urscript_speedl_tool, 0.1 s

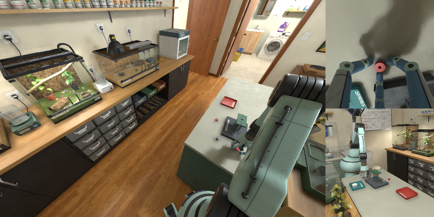R 524 723 352, 0 100 -1, -19 1 98, 35, tips 0 -25 146, 22 13 146, -22 12 146. Base. Camera 738, 0 69 73, 100 0 0

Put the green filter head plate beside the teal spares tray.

speedl(in_tool([0.001, -0.001, -0.069, 0.00, 0.00, 0.00]), a=5)
rq_move(192)
set_thumb([0.000, 0.000, 0.000])
set_index([0.000, 0.000, 0.000])
set_middle([0.000, 0.000, 0.000])
set_base([0.000, 0.000, 0.00])
